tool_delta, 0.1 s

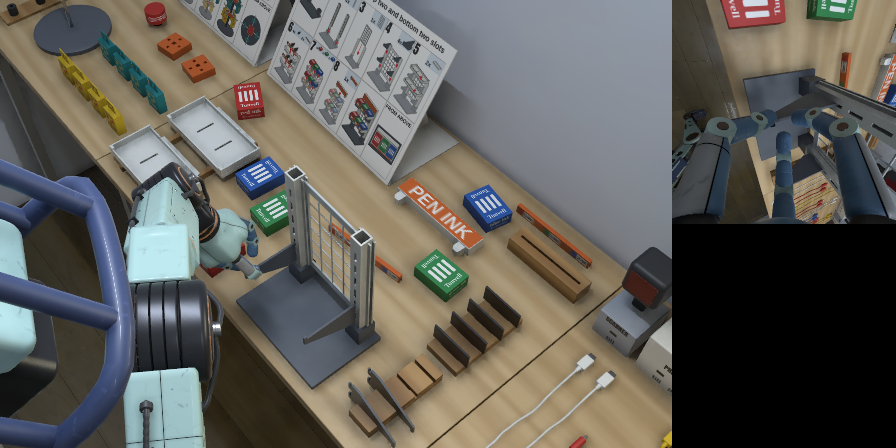R -160 1077 770, 33 92 22, 94 -35 6, 20, tips 0 -18 147, 16 9 146, -16 9 146. Base. Camera 2062, -1 79 62, 100 1 0

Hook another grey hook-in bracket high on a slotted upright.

R500500495500500500500t500500500i501499500m500500500 B500500500
